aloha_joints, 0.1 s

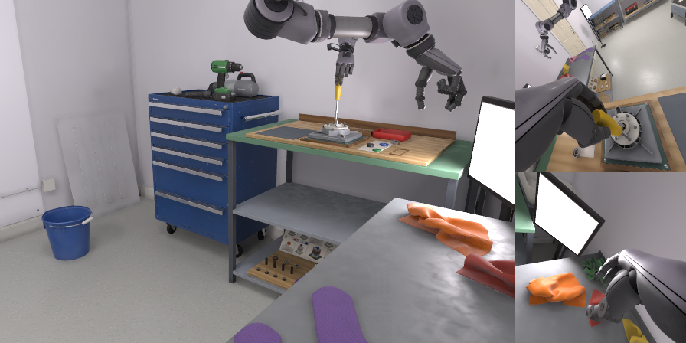R joints -21 28 114 11 -56 26, 380 -400 1120, 0 0 -100, 98 -18 0, 53, tips 15 13 124, 24 81 125, 5 81 126, -11 40 66, -27 38 59. L joints 33 28 50 52 -111 -123, 438 456 1111, -5 2 -100, 36 93 0, 21, tips 13 -25 124, 22 -61 125, 5 -62 125, -12 -43 55, -28 -40 51. Torso joints 795. Base. Camera -215 -1330 1243, 15 95 -29, 99 -15 1
[0.575, 0.496, 0.872, 0.904, -1.943, -2.148, 0.22, 0.013, -0.025, 0.124, 0.022, -0.061, 0.125, 0.005, -0.062, 0.125, -0.012, -0.043, 0.055, -0.028, -0.040, 0.051, -0.374, 0.490, 1.998, 0.188, -0.984, 0.452, 0.55, 0.015, 0.013, 0.124, 0.024, 0.081, 0.125, 0.005, 0.081, 0.126, -0.011, 0.040, 0.066, -0.027, 0.038, 0.059, 0.795, 0.000, 0.000, 0.000]

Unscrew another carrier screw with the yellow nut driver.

[0.585, 0.496, 0.843, 0.903, -1.934, -2.168, 0.07, 0.019, -0.064, 0.107, 0.020, -0.042, 0.117, 0.005, -0.041, 0.113, -0.012, -0.043, 0.055, -0.027, -0.040, 0.051, -0.373, 0.489, 1.998, 0.188, -0.984, 0.452, 0.55, 0.015, 0.012, 0.124, 0.024, 0.081, 0.125, 0.005, 0.081, 0.126, -0.011, 0.040, 0.066, -0.027, 0.038, 0.059, 0.795, 0.000, 0.000, 0.000]
